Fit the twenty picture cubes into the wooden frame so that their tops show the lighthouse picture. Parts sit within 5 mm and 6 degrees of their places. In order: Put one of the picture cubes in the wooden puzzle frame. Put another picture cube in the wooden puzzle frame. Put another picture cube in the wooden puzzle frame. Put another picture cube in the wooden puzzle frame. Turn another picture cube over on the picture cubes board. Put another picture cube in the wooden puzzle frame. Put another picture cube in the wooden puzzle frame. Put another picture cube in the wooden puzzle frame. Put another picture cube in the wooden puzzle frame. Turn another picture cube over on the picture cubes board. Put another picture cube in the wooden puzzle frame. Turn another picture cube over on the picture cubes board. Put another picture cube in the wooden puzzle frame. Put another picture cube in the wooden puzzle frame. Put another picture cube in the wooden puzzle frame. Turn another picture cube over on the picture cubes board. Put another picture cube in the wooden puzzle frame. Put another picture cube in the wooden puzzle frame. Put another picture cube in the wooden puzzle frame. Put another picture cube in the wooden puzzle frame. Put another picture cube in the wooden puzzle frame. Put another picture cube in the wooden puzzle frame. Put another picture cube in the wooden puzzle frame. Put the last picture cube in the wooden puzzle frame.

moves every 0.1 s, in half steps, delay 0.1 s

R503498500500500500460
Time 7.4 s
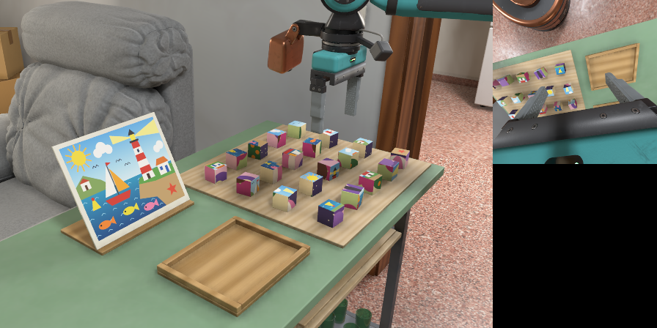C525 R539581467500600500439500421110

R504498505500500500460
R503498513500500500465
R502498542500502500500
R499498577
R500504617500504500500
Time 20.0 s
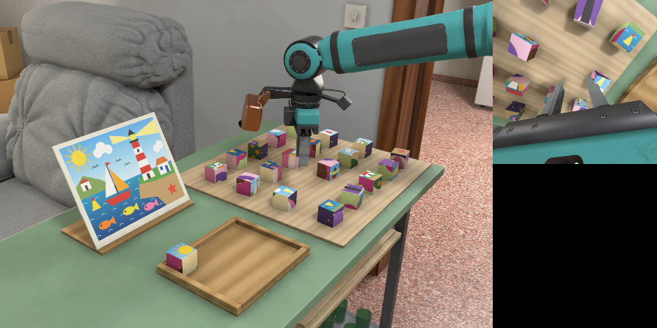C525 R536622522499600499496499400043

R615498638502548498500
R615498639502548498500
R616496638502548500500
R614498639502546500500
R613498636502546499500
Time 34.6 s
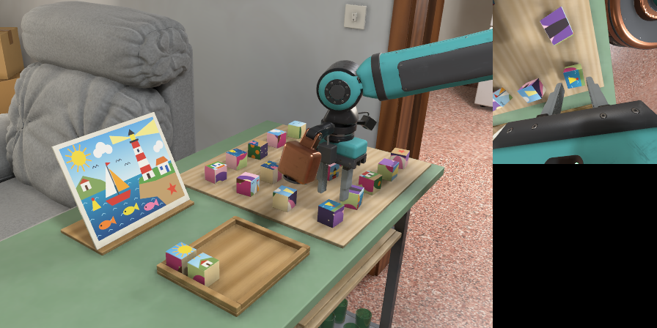C525 R545628486500600500575500433043

hold
hold
R501510499501500501519
R501526499
R501544499
R503554500
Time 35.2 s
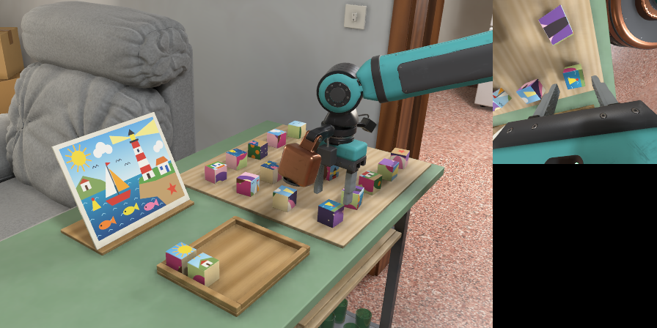C525 R545631485500600500575500433062

R503548500
R503532500
R501516499
hold
hold
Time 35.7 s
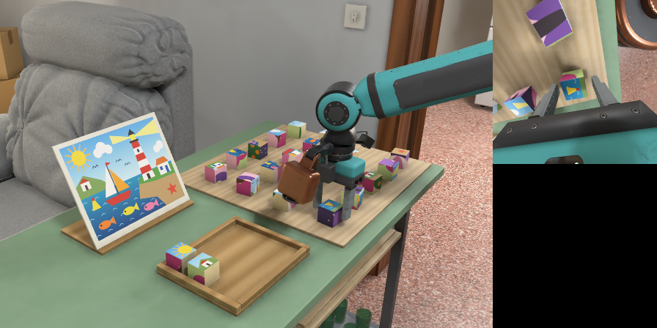C525 R545639485500600500575500433062

hold
R503498500500500500472
hold
hold
hold
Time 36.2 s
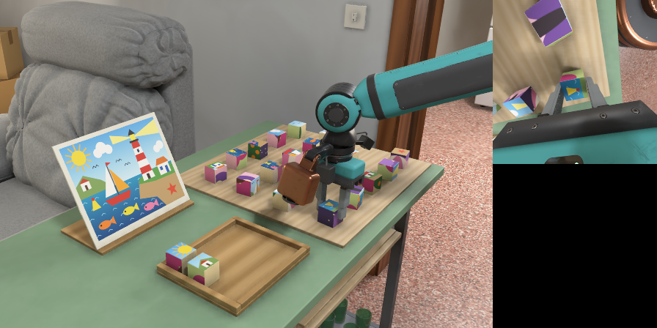C525 R545639485500600500575500433039

hold
R500498500500500500494
R500496500
R500488500
R501476499500502500500
R501446499500504500500
R497420494500508500500
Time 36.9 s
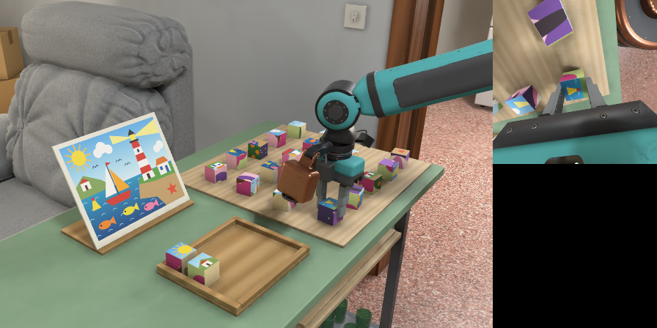C525 R545635485500600500574500432039

R490404483500526500500
R476406468500546500500
R459430450500572500500
R445456438500592500500
R436480428500606500500
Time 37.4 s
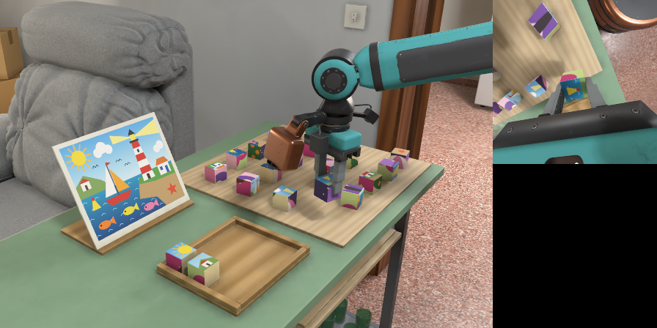C525 R539620479500600500547500412039

R435490423499612502500
R435496420499616502500
R435498421500616502500
R433498421500616502500
R433498421500616500500
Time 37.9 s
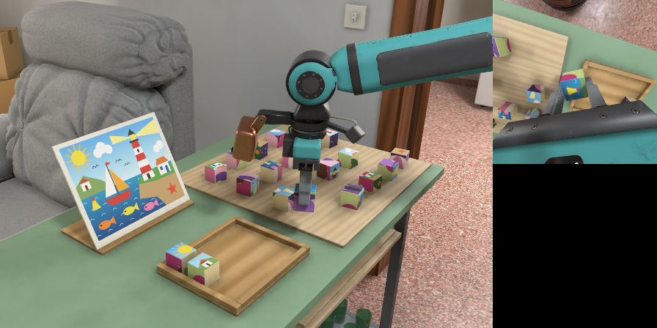C525 R525620463500600500469500405039

R432498421500616500500
R433496422498616501500
R434498422498616501500
R434498422499616501500
R434498420500616500500
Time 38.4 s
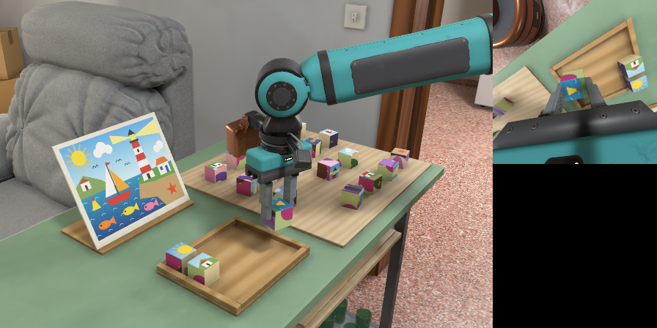C525 R511620448500600500410500457039

R433498422500616500500
R435496423500614500500
R436498426500610500500
R445502434500600500500
R452508444498586500500
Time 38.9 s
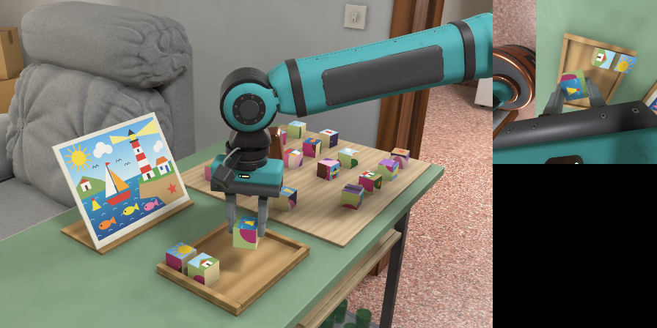C525 R498620432500600501406500533039

R466514459498564501500
R477518471498542501500
R489520486500522500500
R495518493500510500500
R500514497
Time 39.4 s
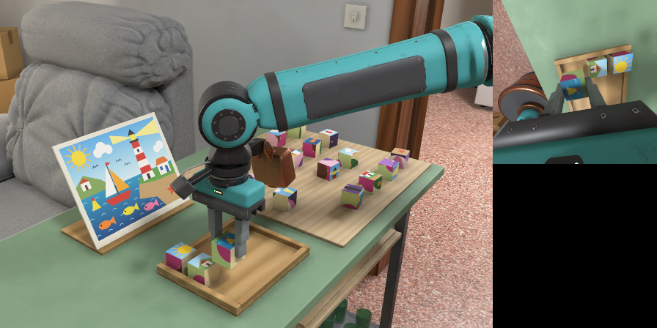C525 R492624427501600500420500560039

R502510499
hold
R503502500
hold
hold
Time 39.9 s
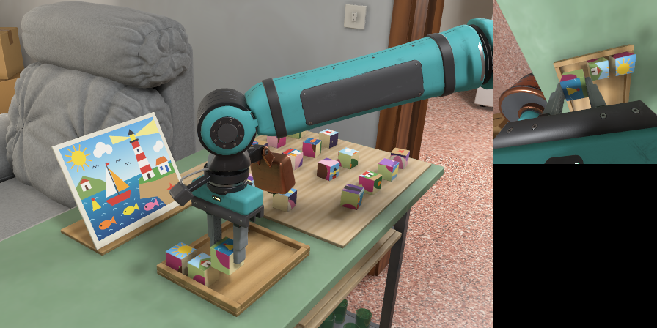C525 R492626426500600500420500560039

hold
hold
hold
hold
R504496502
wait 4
R502506499
R502516499
R503536500
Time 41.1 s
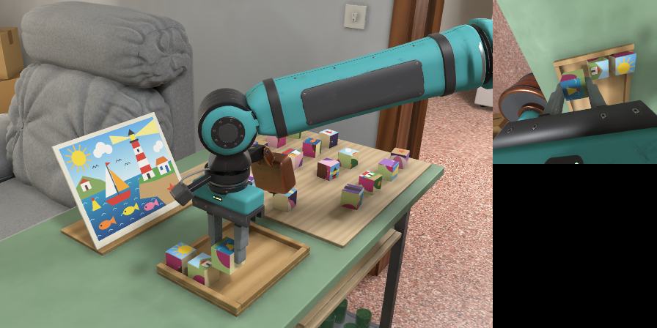C525 R493626427500600500420500560039

R501550502
R501554502
R503552500
R501538502
R498526501
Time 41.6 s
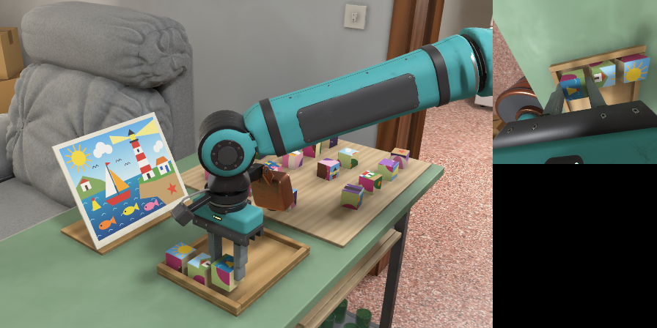C525 R492636427500600500420500560039

R492514506
R486506508
R484500509
R489498508
hold
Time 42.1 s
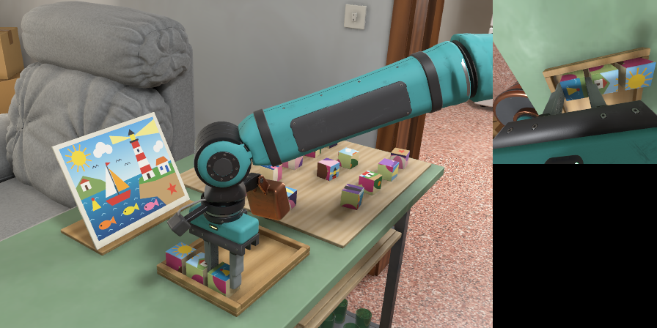C525 R490639428501600500420500560039

hold
hold
hold
R502496499500500500510
R502496499500500500504
R502492499
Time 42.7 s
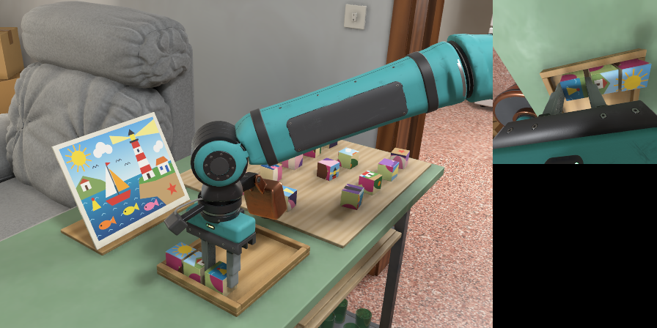C525 R490639428501600500420500560049

R503484500
R501462502
R502432503
R504414512500498503500
R510414530500492500500
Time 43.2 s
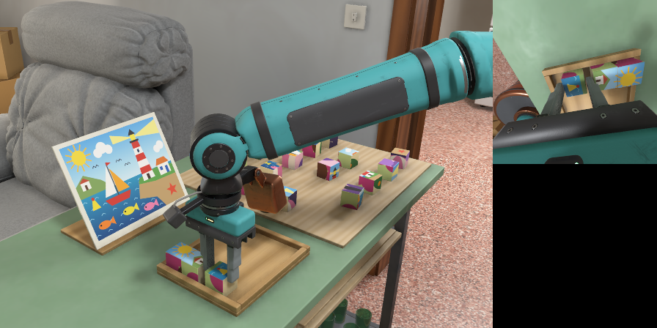C525 R489633428501600500420500560043

R514434562500484500500
R521460599500474500500
R526480631500466500500
R532490653500460500500
R534496663500458500500
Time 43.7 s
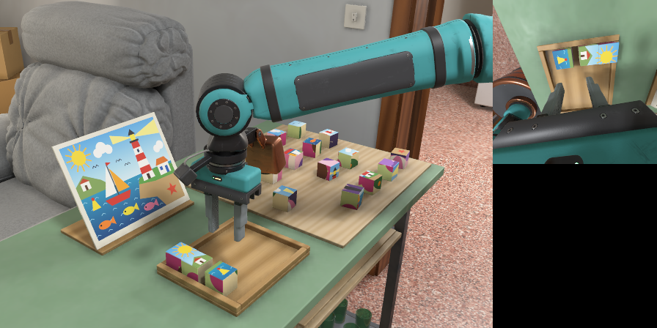C525 R493623445500600500412500548043

R536498668501456502500
R535498668501456502500
R537498669503454501500
R536498669502454499500
R536498670502456500500
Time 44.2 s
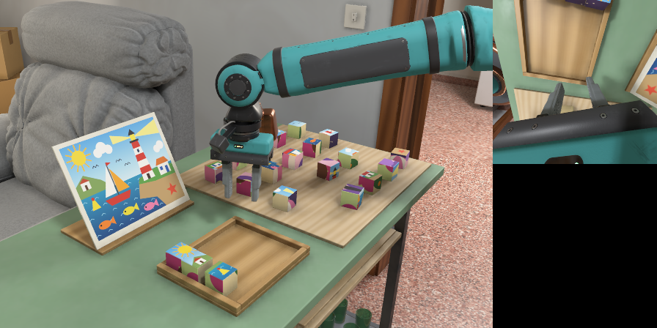C525 R499623478500600499402500518043

R536498670502456500500
R536498672502456502500
R537498671502456500500
R536498669502456500500
R536498670502454500500
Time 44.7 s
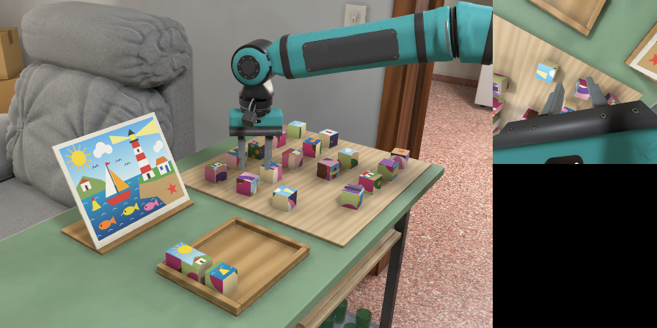C525 R506622512500600499401500488043

R536498670502454500500
R536498670502454500500
R535498671502456501500
R534498670502456501500
R535500670502456501500
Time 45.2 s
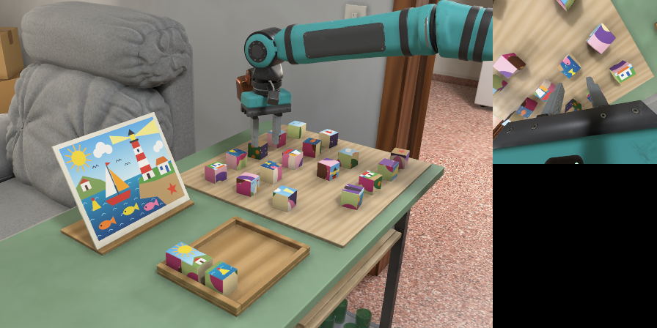C525 R512622546500600499410500457043

R533500668502456501500
R535500665502456501500
R532502652501460498500
R530506634501464498500
R523512605501472498500
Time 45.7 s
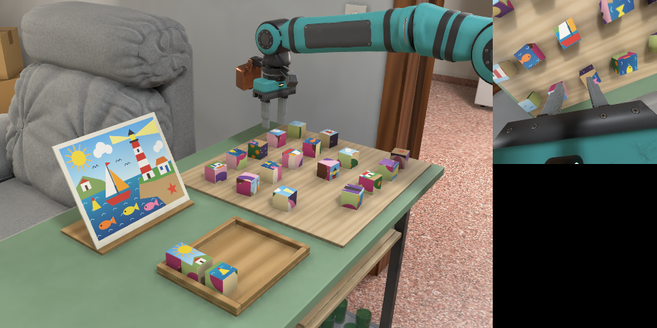C525 R519623579500600499426500432043

R517518575501480501500
R510520546501488501500
R506520522
R502516509
R501512502
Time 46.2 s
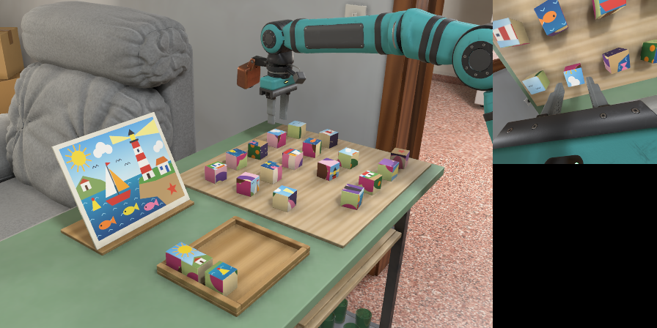C525 R521627591500600500435499424043

R500508500
R500504497
hold
hold
R502498499
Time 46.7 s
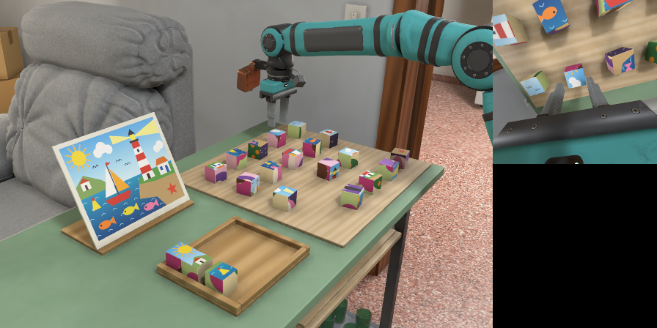C525 R521628592500600500435500424043

hold
hold
hold
hold
R499498496
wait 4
R500510497500500500519
R500526497
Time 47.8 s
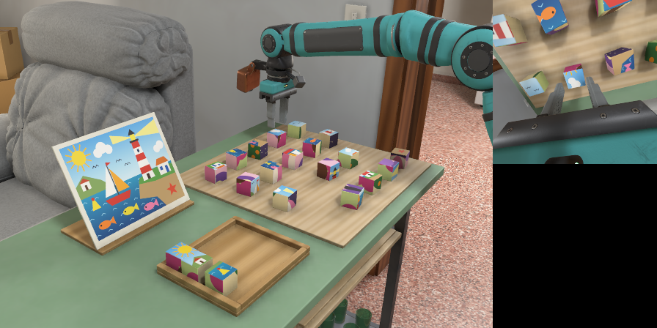C525 R521629591500600500435500424043

R500544497
R500554497
R500546497
R502532499
R502514499
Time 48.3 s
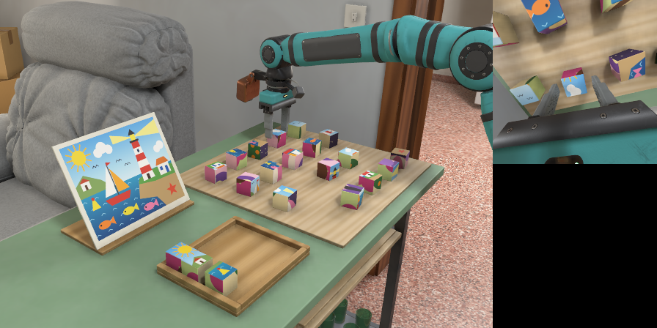C525 R521638591500600500435500424062

hold
hold
hold
R500498497500498500472
hold
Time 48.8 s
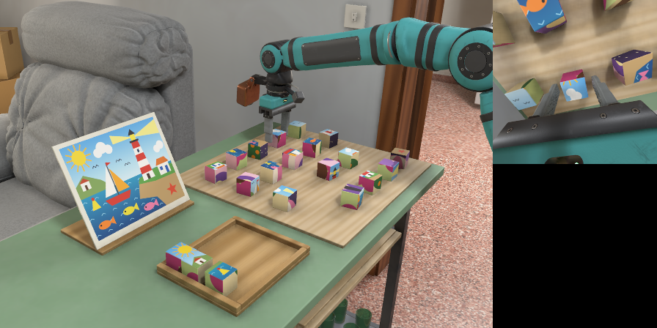C525 R521639591500600500435500424060

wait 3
R502496499500500500493
R502496499500500500504
R502488499
R500476497
R499446496500502500500
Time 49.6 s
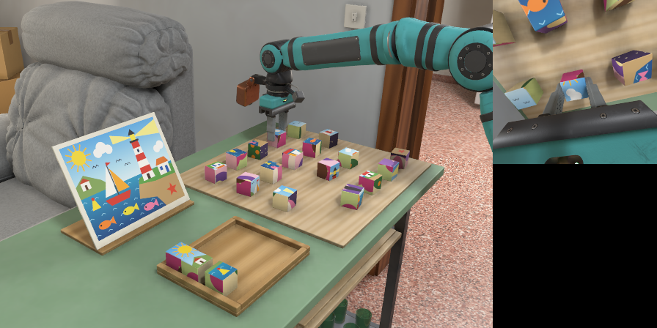C525 R521638591500600499436500424039

R497418487500504500500
R489402462502512499500
R480404430502520499500
R467428390500532500500
R459454360500542500500
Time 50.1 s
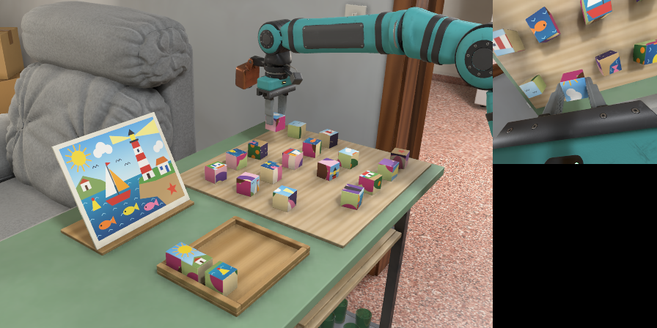C525 R518622582500600500428500430039

R453478342500548500500
R450490334500550500500
R451496331500552500500
R451498331499552502500
R451496330499552502500
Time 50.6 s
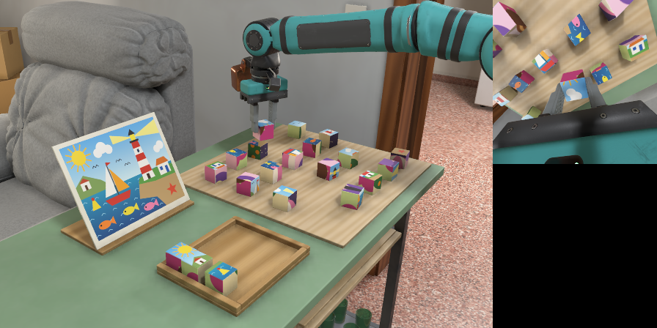C525 R508620550500600501409501459039

R450496331499552502500
R451496329498552499500
R450498330498552499500
R450498331498552500500
R451498331498552500500
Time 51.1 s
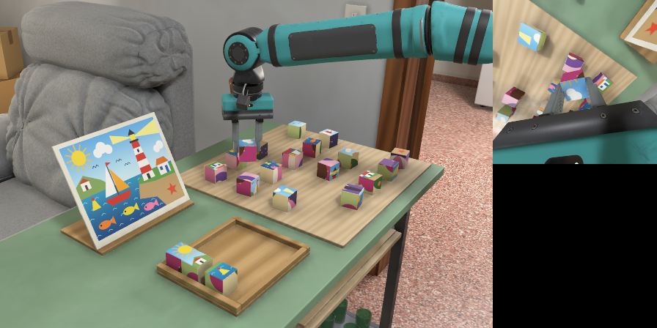C525 R498620516500600501400500495039

R451498329498552500500
R450496331498550500500
R450498330500550500500
R451496332500550502500
R451498333499550502500
